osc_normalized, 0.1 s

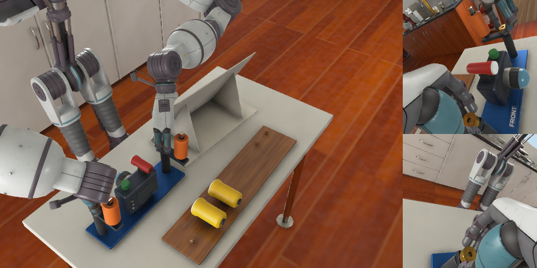R 480 -368 153, 0 0 -100, -85 53 0, 25, tips 22 34 154, 33 79 154, 9 79 154. L 478 -69 154, 0 0 -100, -68 73 0, 23, tips 22 -36 153, 33 -79 154, 9 -80 154. Base. Camera 1124 -718 1080, -43 57 -70, 80 60 0

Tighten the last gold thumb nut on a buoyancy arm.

[0.000, 0.000, 0.000, 0.001, 0.002, -0.016, 0.83, 0.007, 0.071, -0.022, -0.003, -0.038, -0.012, 0.000, -0.034, -0.013, 0.000, 0.000, 0.000, 0.001, 0.000, -0.011, 0.80, 0.007, -0.073, -0.021, -0.003, 0.020, -0.009, -0.003, 0.020, -0.012, 0.000, 0.000, 0.000]
